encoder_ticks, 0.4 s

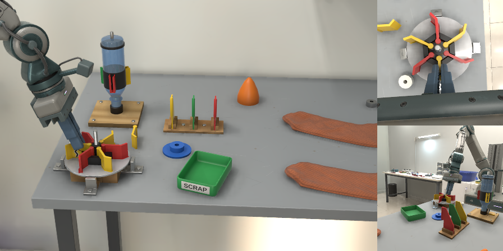R joints 81 27 76 135 -55 27 -145, 459 -94 65, 34 0 -94, 2 -100 1, 3. Torso joints 376. Camera 751 -1093 678, -6 87 -49, 100 7 0
2970,2356,2908,3579,1423,2360,394,3,376

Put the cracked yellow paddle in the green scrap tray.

3007,2357,2956,3568,1455,2387,366,0,376
